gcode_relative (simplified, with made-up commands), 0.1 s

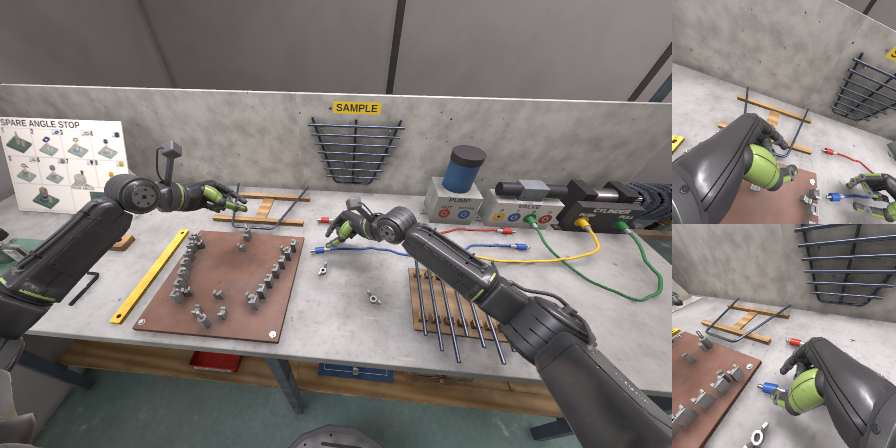R 571 76 54, -13 65 -75, 99 17 -3, 15, tips 15 25 124, 15 67 125, 6 45 69, -10 41 62, -22 40 56. L 571 301 158, 21 -76 -61, -89 -40 19, 15, tips 15 -26 124, 15 -68 125, 6 -43 74, -10 -41 66, -22 -39 59. Base. Camera 106 11 552, 72 7 -69, 10 -99 0

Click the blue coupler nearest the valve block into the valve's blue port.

T1 G91 G1 X-2.1 Y-14.7 Z8.4 A0.5 B0.5 C-3.1 S14.2
T1 M100 (middle) 0.3 0.2 1.4
T2 G91 G1 X9.3 Y-6.1 Z-6.2 A0.8 B-1.6 C-3.6 S14.9
